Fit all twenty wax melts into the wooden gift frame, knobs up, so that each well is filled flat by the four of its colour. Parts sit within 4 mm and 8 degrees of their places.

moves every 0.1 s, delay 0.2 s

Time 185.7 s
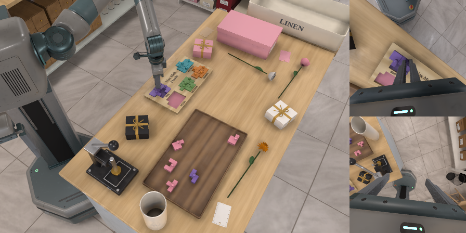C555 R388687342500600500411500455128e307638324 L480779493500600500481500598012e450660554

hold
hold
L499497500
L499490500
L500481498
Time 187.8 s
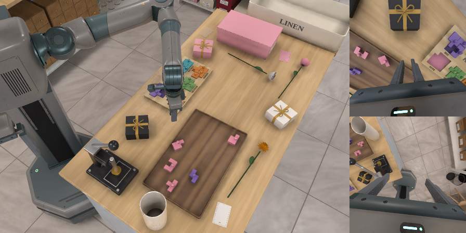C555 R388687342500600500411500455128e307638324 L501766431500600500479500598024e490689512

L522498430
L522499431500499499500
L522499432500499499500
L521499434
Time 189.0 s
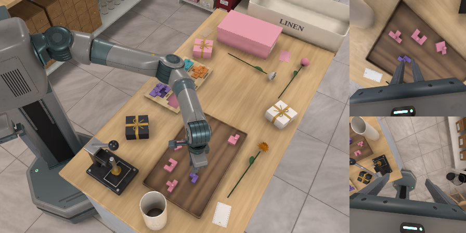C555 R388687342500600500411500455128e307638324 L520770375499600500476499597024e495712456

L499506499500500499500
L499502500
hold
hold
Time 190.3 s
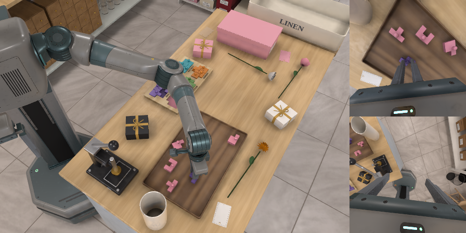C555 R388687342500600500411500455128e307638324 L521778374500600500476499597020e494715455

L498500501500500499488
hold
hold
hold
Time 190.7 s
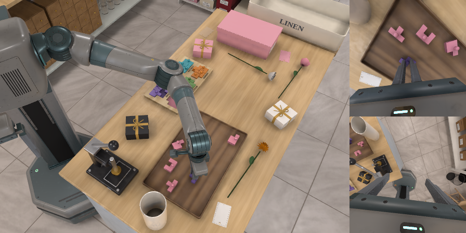C555 R388687342500600500411500455128e307638324 L521779374500600500476500597012e494715455

L499499500500500500495
hold
hold
L499492501
L499484501
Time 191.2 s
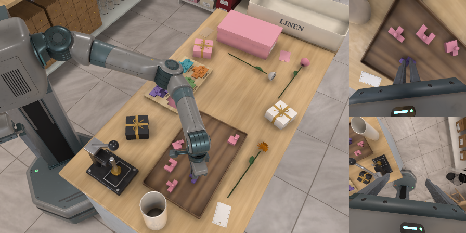C555 R388687342500600500411500455128e307638324 L521779374500600500476500597012e494716455

L498470501
L497457503
L495447512
L491443524
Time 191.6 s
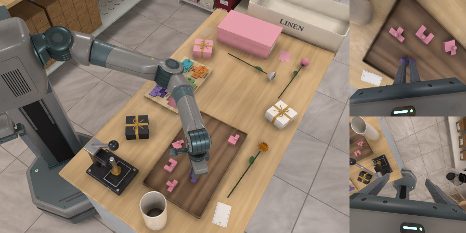C555 R388687342500600500411500455128e307638324 L521774374500600500476500597012e495713455

L486452541500501501500
L482466556
L478481567500501501500
L476491572
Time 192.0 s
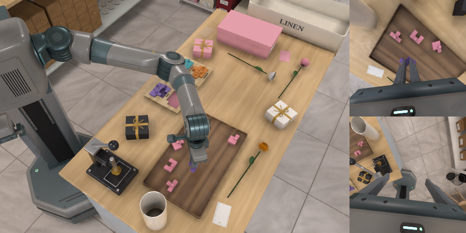C555 R388687342500600500411500455128e307638324 L518758382501600500477500597012e497707466

L475496574501501501500
L475498573
L475498573501501501500
L475499574
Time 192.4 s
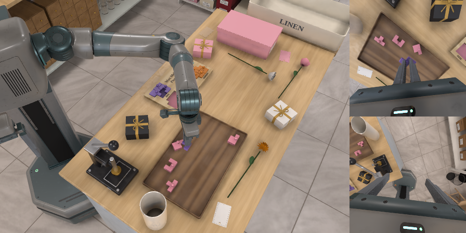C555 R388687342500600500411500455128e307638324 L511755404501600500478501597012e496700491

L475499574500501501500
L475499574500501501500e470449569
L475498574e464448566
L475498574500501501500e459450562
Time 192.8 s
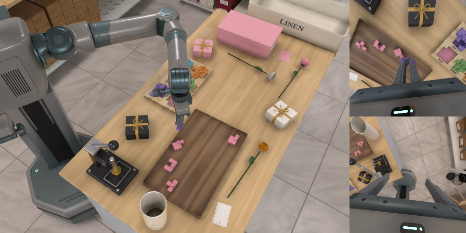C555 R388687342500600500411500455128e307638324 L504755428501600500479500598012e488685515

L475499573
L475499573
L475500573
L476501571500501500500e446464545
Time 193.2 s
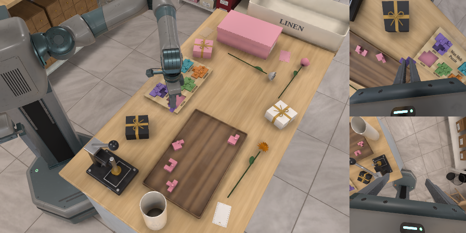C555 R388687342500600500411500455128e307638324 L497755451500600500480500598012e474669535

L478509565e451474538
L481518556
L485527542
L490532528501501500500
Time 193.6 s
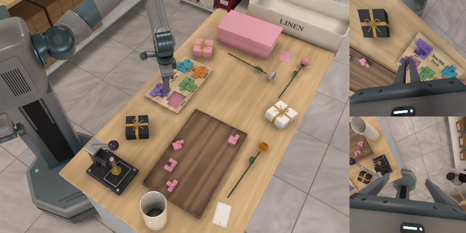C555 R388687342500600500411500455128e307638324 L490757473500600499480501598012e457658548

L494532516
L496529508
L498522504
L498515502500500500500
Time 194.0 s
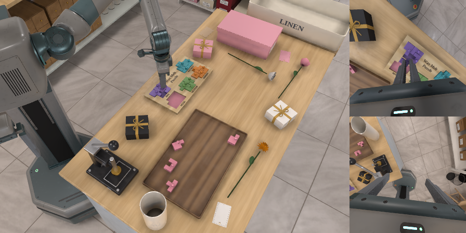C555 R388687342500600500411500455128e307638324 L487767482500600500481500598012e456658550

hold
L499503501
hold
hold
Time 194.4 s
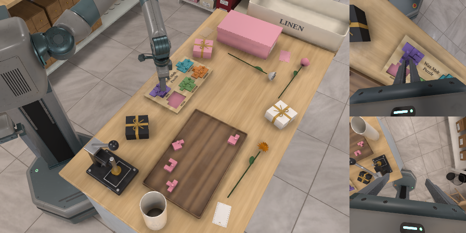C555 R388687342500600500411500455128e307638324 L487772483500600500481500598012e457659549

hold
L498499500
L498501501
L498503501
L499505501
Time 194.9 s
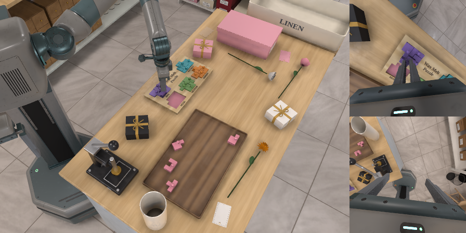C555 R388687342500600500411500455128e307638324 L487772483500600500481500598012e457659549

L499506501
L499507501
L499507501
L499507501
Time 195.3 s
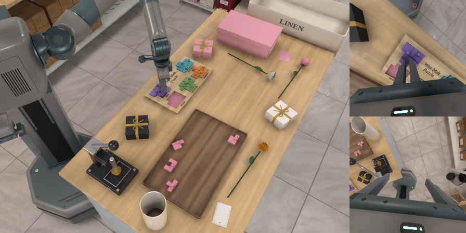C555 R388687342500600500411500455128e307638324 L487774483500600500481500598012e458660548

L499506501
L498506500
L498506500
L498506500
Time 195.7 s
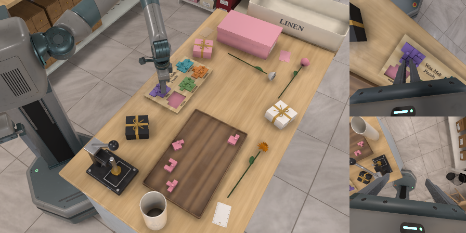C555 R388687342500600500411500455128e307638324 L487777483500600500481500598012e459661547

L499505500
L499503500
hold
hold
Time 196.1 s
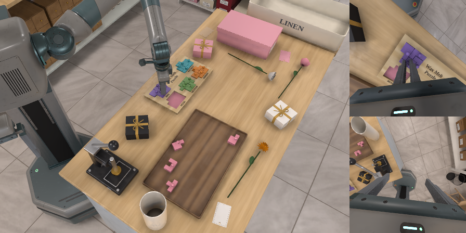C555 R388687342500600500411500455128e307638324 L487779483500600500481500598012e460661547

L499500501500500500510
L499500501500500500508
hold
hold
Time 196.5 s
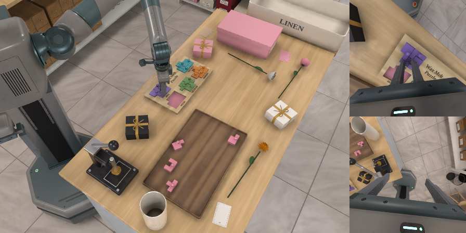C555 R388687342500600500411500455128e307638324 L487779483500600500481500598020e461662547

L499498501
L498492500
L499484499
L500473494500501500500
L502466485500502500504
L506467469500503500500
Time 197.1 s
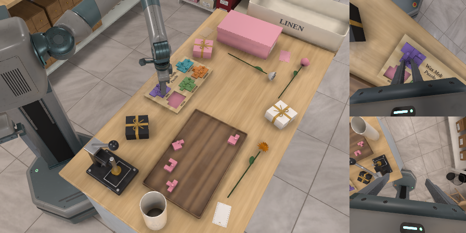C555 R388687342500600500411500455128e307638324 L487776483500600500481500598020e459660547

L510474453500503500500
L514485441500503500500
L515493434500504500500
L516497432499504500500
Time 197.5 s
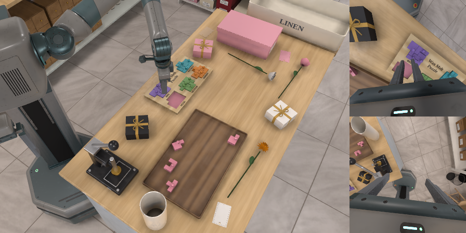C555 R388687342500600500411500455128e307638324 L489767473500600501484499599024e465662542

L515498432499504499500
L515498432499504499500
L514498432500504499500
L514499433500504500500
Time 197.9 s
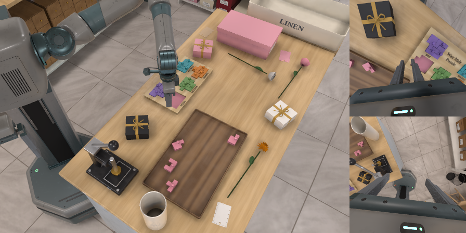C555 R388687342500600500411500455128e307638324 L495766451500600500489500599024e480674528

L514500435500504500500
L514501440
L512503446499503499500
L510506454
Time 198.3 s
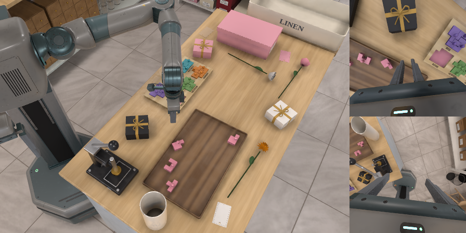C555 R388687342500600500411500455128e307638324 L500766429499600501493499600024e490690511

L507510462499502499500
L505514474500502499500
L503517485
L501515494
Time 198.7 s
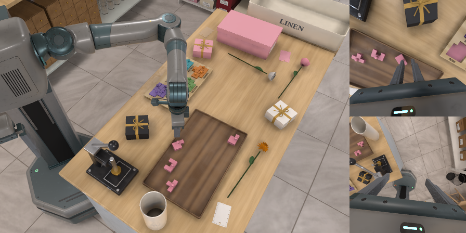C555 R388687342500600500411500455128e307638324 L504769415500600500496500600024e494699498

L499511498
hold
hold
L499500500
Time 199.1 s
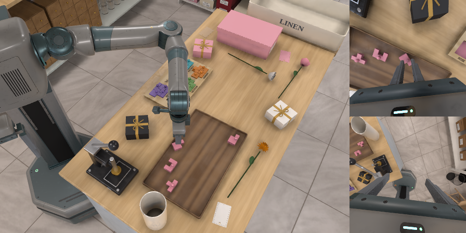C555 R388687342500600500411500455128e307638324 L505774412500600501497499600024e494701496

hold
hold
hold
L499502501
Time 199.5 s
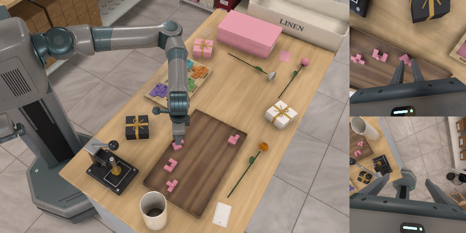C555 R388687342500600500411500455128e307638324 L505774412500600500497500600024e494701496

L499507502500501500496
L499511502
L499512501
L499510500
L499507500
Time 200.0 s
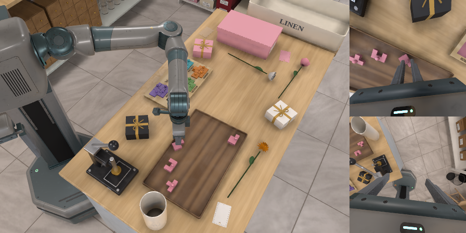C555 R388687342500600500411500455128e307638324 L505777412500600500497500600020e494702496

hold
L498501501500500500488
hold
hold
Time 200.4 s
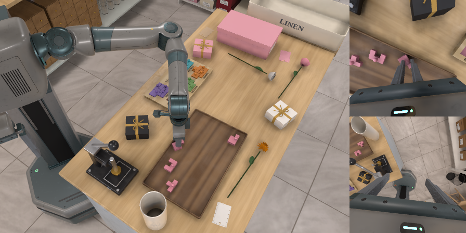C555 R388687342500600500411500455128e307638324 L505779412500600500497500600015e494702496

hold
L498498500500500500495
L498493501
L499486501
L499473501500498500500
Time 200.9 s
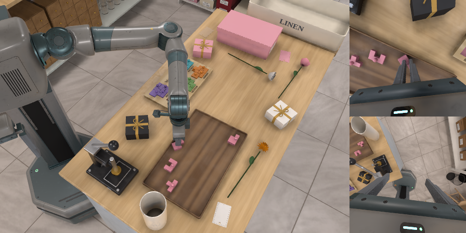C555 R388687342500600500411500455128e307638324 L505779412500600500497500600012e494702496

L499462502500497500500
L498451509500494500500
L497446519500491500500
L496450535500488500500
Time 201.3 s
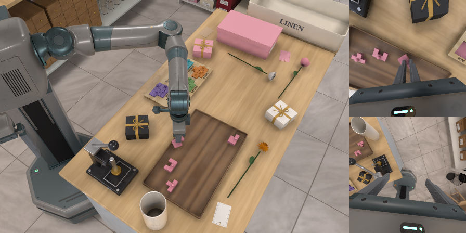C555 R388687342500600500411500455128e307638324 L505769413500600500494500600012e494699497

L494461550500487500500
L493476562500487500500
L492488568500487500500
L492494570500486501500
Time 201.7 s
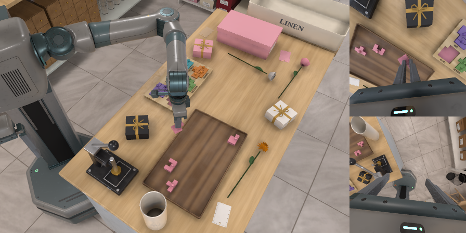C555 R388687342500600500411500455128e307638324 L504756426501600500481500598012e490689511

L492497570500486501500e463453555
L492498571500486500500e459456552
L492499571500487500500e457460547
L492500571500487500500e455463544
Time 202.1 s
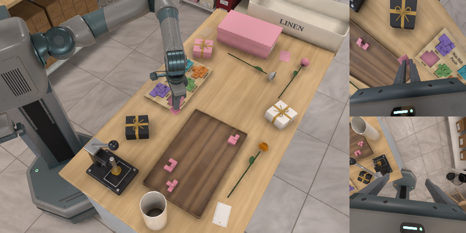C555 R388687342500600500411500455128e307638324 L502755449500600500466500594012e479672530

L492504568500487500500e457469538
L493512560500488500500
L494521550501489500500
L495528536501491500500
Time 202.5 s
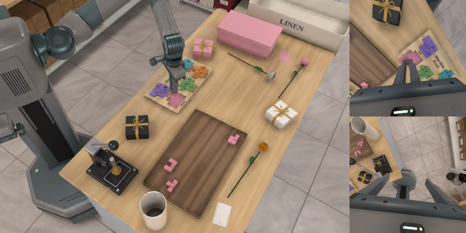C555 R388687342500600500411500455128e307638324 L500756470500600499453501588012e464661543

L497532523501492500500
L498530513500494500500
L499526506500496500500
L498519503
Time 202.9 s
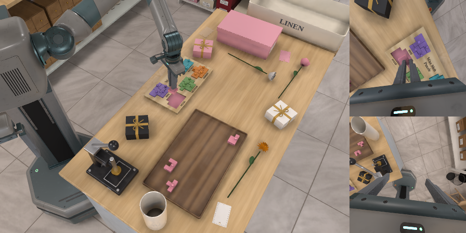C555 R388687342500600500411500455128e307638324 L499766480500600500445500584012e461660546

L498513501
L498507501
hold
hold
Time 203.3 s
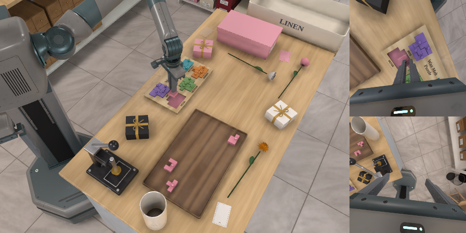C555 R388687342500600500411500455128e307638324 L499772480500600500444500583012e463661545

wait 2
L499500501
L499502501
L499504501
L499506501
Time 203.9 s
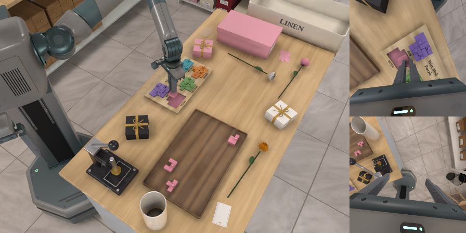C555 R388687342500600500411500455128e307638324 L499772480500600500444500583012e463661544

L499506501
L499506501
L499506501
L499506501
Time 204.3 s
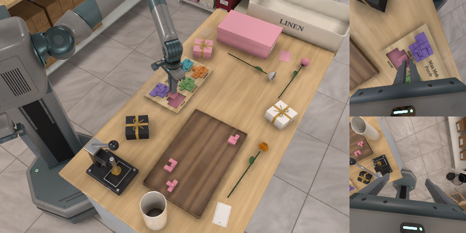C555 R388687342500600500411500455128e307638324 L499775480500600500444500583012e464662544

L499507501
L498507500
L498507500
L498505500
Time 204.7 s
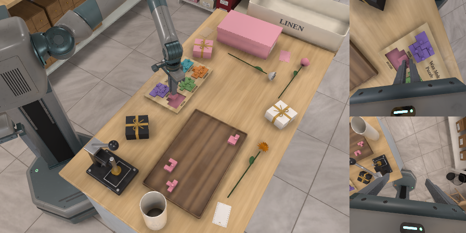C555 R388687342500600500411500455128e307638324 L499777481500600500443500582012e465663543

L499503500
hold
hold
L499500500500500500510
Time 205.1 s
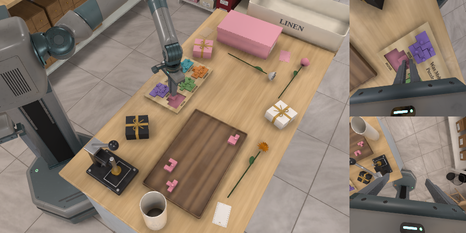C555 R388687342500600500411500455128e307638324 L499779480500600500444500583012e465663543

L499500500500500500508
hold
L498494501
L498487501
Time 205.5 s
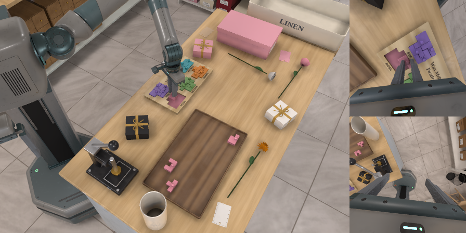C555 R388687342500600500411500455128e307638324 L499779480500600500444500583020e466663542

L499476496500499499500
L499468490500497499504
L499467475500495500500
L498472458500494500500
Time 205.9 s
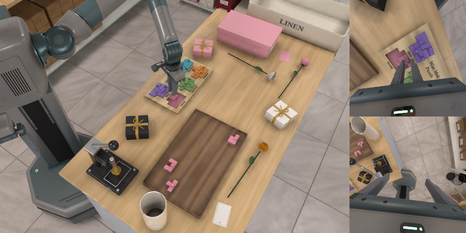C555 R388687342500600500411500455128e307638324 L499773479500600500443500582024e464661543

L498481443500494500500
L498490435500493500500
L499495432500493500500
L498498430500493500500
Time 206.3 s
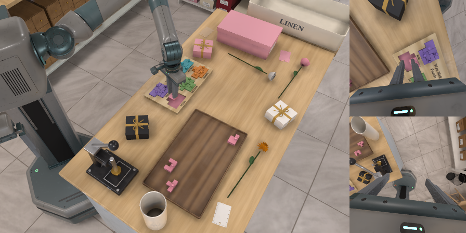C555 R388687342500600500411500455128e307638324 L499766464500600501437500578024e471665537

L498498430499493500500
L498499430499493500500
L498499430499492500500
L498499430500493499500
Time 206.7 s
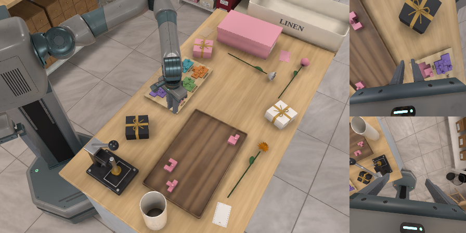C555 R388687342500600500411500455128e307638324 L499766441500600500431499573024e484679523

L498499429500493499500
L498499430500493499500
L498499431499493500500
L498498432499493500500
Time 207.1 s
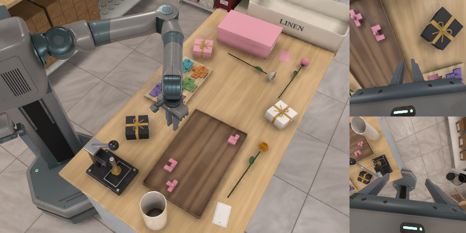C555 R388687342500600500411500455128e307638324 L499766419500600501426499567024e493695503

L497499437500493500500
L498501441500494499500
L498505449500495499500
L498509457499495499500
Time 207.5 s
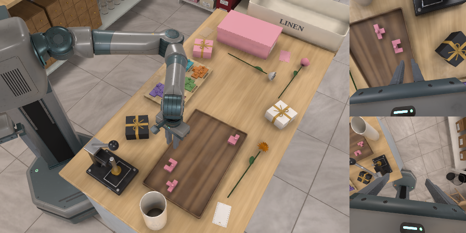C555 R388687342500600500411500455128e307638324 L499766398499600501421499561024e496707482

L498513470
L498516481499497499500
L499516491
L499513496
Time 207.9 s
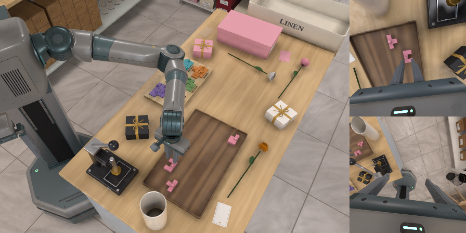C555 R388687342500600500411500455128e307637324 L499770386500600500418500557024e496712471

L499508499
hold
hold
hold
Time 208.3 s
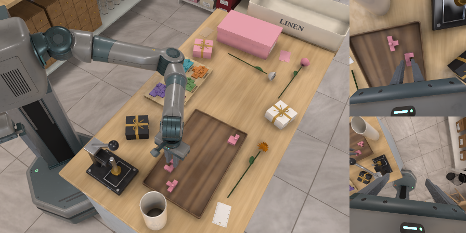C555 R388687342500600500411500455128e307637324 L499774385500600500418500557024e496714470

hold
L498500501
L498505501
L499510500500500500496
L499512500
L499511500
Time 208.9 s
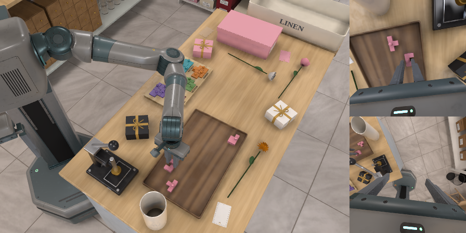C555 R388687342500600500411500455128e307638324 L498775385500600500418500557023e495714470

L498508500
hold
L498502501
L499500501500500500488
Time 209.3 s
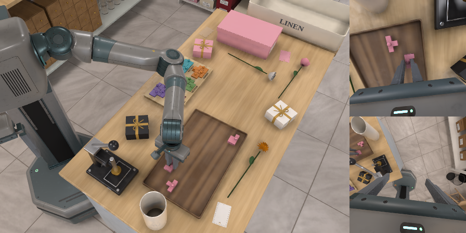C555 R388687342500600500411500455128e307638324 L499779385500600500418500557020e495716470

hold
hold
hold
L499499500500500500495
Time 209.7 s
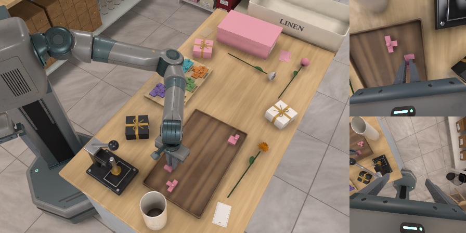C555 R388687342500600500411500455128e307637324 L499779385500600500418500557012e495716470

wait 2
L498492501
L498485501
L498472501
L499462502
L500451509
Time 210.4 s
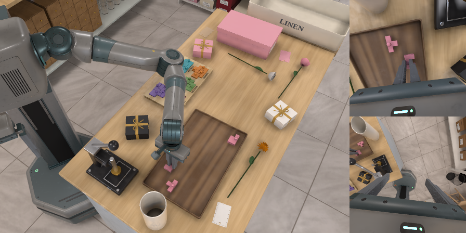C555 R388687342500600500411500455128e307638324 L498777385500600500418500557012e495715470

L500446520
L501450536
L502461551
L503476562
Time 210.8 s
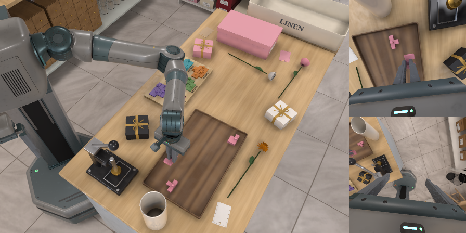C555 R388687342500600500411500455128e307637324 L499762388500600500418500557012e497708474

L504488568501501500500
L504495571
L504497571
L503498572
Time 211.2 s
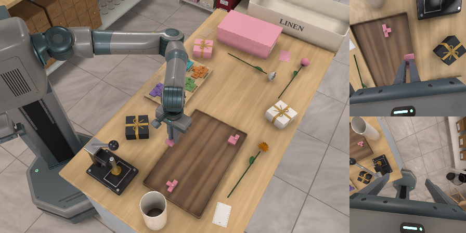C555 R388687342500600500411500455128e307638324 L500755408500600500418500557012e495699495

L503498572
L503498572e470450561
L504498572e466451557
L504500570e464454551
